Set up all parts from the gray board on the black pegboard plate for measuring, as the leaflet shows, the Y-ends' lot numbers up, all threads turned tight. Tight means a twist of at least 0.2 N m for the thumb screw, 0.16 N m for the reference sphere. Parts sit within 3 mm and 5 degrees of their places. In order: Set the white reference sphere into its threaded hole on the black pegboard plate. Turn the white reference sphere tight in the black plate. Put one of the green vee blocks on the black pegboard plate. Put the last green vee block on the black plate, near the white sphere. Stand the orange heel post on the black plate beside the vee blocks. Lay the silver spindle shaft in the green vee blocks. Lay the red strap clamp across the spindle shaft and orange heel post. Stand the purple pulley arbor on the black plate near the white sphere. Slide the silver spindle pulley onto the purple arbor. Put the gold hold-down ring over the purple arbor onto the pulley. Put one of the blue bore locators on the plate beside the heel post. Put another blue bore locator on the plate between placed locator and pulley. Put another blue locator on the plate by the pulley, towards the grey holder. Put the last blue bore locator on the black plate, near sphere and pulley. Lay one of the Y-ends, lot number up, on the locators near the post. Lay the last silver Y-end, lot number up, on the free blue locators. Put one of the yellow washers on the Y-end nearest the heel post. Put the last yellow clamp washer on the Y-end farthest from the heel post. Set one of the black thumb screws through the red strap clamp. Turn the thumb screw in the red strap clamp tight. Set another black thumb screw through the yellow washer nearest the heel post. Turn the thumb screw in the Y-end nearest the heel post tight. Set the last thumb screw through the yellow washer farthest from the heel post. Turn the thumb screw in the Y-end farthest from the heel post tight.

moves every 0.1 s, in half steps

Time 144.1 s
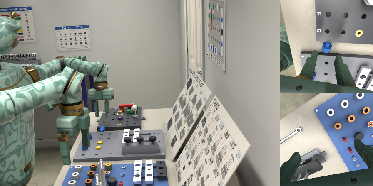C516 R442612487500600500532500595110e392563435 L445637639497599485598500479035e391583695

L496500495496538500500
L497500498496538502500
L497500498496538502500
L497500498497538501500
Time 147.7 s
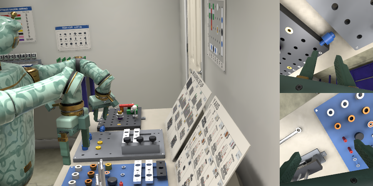C516 R442612487500600500532500595110e392563435 L442639638481593531415500448035e416582683

L500500500500516500500
L500500500502532501500
L502500501503538502500
L503500499503538502500
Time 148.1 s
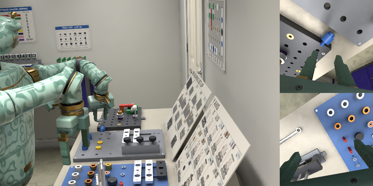C516 R442612487500600500532500595110e392563435 L443639638487593535407500464035e417583682

L503502499502538501500
L503502499503538499500
L503500499503538499500
L501500498504538500500
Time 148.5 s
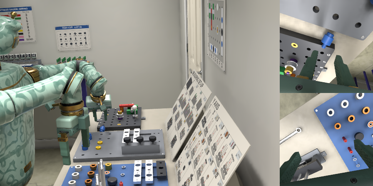C516 R442612487500600500532500595110e392563435 L444639637498592540400500496035e417585682

L503502499503538499500
L503502499503538499500
L501508498503528499500
L500514496503518499500
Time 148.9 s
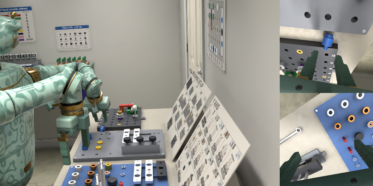C516 R442612487500600500532500595110e392563435 L444641637509591542402500519035e416587683

L500526496500510500500
L498534499e498514499
L497524501
L498508499
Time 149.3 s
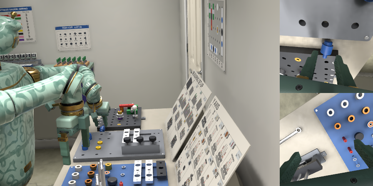C516 R442612487500600500532500595110e392563435 L444646637510591541403500522035e416590682

hold
hold
L500508500
L500518500
